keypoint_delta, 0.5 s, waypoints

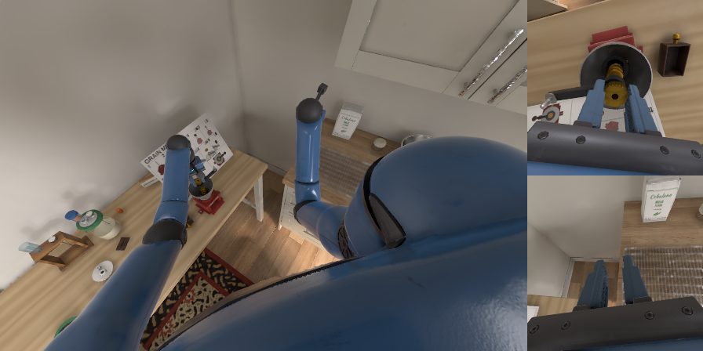R 192 479 628, 27 64 72, 94 0 -35, 23. L -300 684 455, 0 100 0, -83 0 -56, 30. Base. Camera 893, -1 82 58, 100 1 0

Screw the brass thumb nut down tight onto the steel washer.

R500500500 L500500501522501536476501463 B501500500
